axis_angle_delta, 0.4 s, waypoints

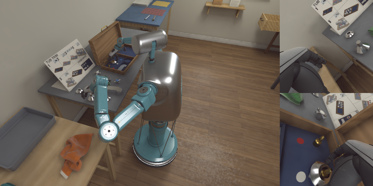R 542 -465 842, 0 0 -100, 78 62 0, 40, tips 15 9 124, 15 84 125, 6 45 64. L 442 239 1023, 0 0 -100, -98 21 0, 96, tips 15 12 123, 21 -106 124, 4 -106 125. Base. Camera -1 936 1824, 13 -71 -69, -98 -20 1

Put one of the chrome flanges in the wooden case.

right position: -0.1 0.0 0.0; rotation: -0.63 0.78 0.00 0.2; gripper: 4.5; thumb: 0.0 -0.3 0.0; index: 0.1 0.5 0.0; middle: 0.0 0.0 0.0
left position: 0.0 0.0 0.1; rotation: -0.25 -0.43 0.87 0.5
base: 0.0 0.0 0.0
